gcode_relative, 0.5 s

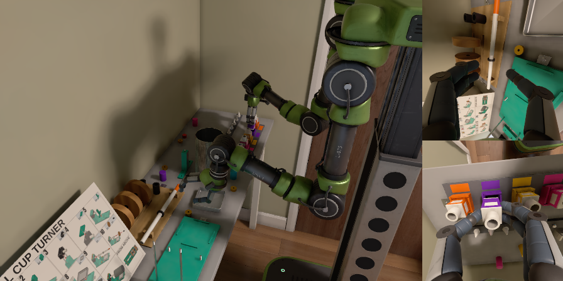R 427 -468 887, 0 3 -100, 1 100 3, 27, tips 0 -24 145, 12 21 146, -12 20 146. L 507 202 929, 71 0 -71, -71 0 -71, 47, tips 0 33 145, 12 -31 147, -12 -31 147. Base. Camera 157 1104 1751, 25 -81 -53, -95 -30 2

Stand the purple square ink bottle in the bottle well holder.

T1 G91 G1 X0.2 Y2.0 Z-4.9 A0.4 B0.9 C0.7 S12.0
T2 G91 G1 X0.0 Y0.0 Z0.0 A0.0 B0.0 C0.0 S47.4
